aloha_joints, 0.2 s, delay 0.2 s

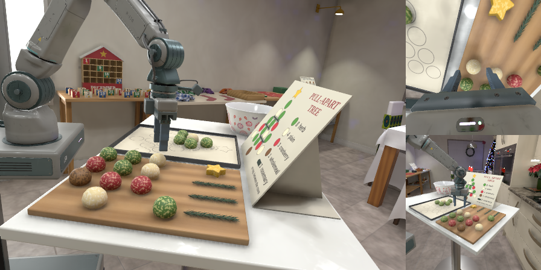R joints 6 24 -32 108 16 52 -56, 456 -250 81, 0 0 -100, 16 -99 0, 60. Torso joints 507. Base. Camera 412 -912 303, 22 93 -28, 97 -20 10
[0.108, 0.426, -0.567, 1.884, 0.282, 0.912, -0.972, 0.55, 0.507, 0.000, 0.000, 0.000]

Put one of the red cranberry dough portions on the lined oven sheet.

[0.321, 0.510, -0.589, 1.768, 0.330, 0.965, -1.218, 0.55, 0.507, 0.000, 0.000, 0.000]
